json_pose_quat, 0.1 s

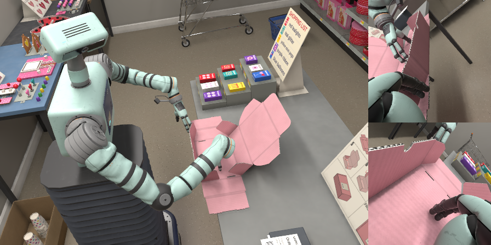R 474 -50 813, 1 2 -100, 4 100 2, 81, tips 13 -6 103, 18 89 104, 3 90 105. L 354 199 829, 0 0 -100, -47 89 0, 81, tips 13 11 103, 18 -89 104, 4 -90 105. Base. Camera 349 -1020 1832, 1 78 -63, 99 -11 -12
{"right": {"position": [0.474, -0.050, 0.813], "rotation": [0.004, 0.019, 1.000, 0.010], "gripper": 0.081, "thumb": [0.013, -0.006, 0.103], "index": [0.018, 0.089, 0.104], "middle": [0.003, 0.090, 0.105]}, "left": {"position": [0.354, 0.199, 0.829], "rotation": [0.002, -0.240, 0.971, 0.001], "gripper": 0.081, "thumb": [0.013, 0.011, 0.103], "index": [0.018, -0.089, 0.104], "middle": [0.004, -0.090, 0.105]}, "base": [0.000, 0.000, 0.000]}

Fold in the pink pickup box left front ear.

{"right": {"position": [0.473, -0.051, 0.804], "rotation": [-0.002, 0.018, 1.000, -0.005], "thumb": [0.013, -0.005, 0.104], "middle": [0.004, 0.089, 0.106]}, "left": {"position": [0.386, 0.189, 0.830], "rotation": [0.002, -0.240, 0.971, 0.000], "thumb": [0.013, 0.011, 0.104], "middle": [0.003, -0.091, 0.106]}}
